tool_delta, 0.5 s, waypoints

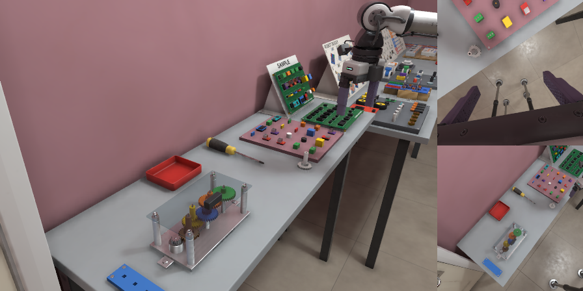R 366 296 838, 0 100 0, 83 0 56, 110. Base. Camera 1275, 0 44 90, 100 -1 0

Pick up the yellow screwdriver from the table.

R501500501500500500500 B627488510
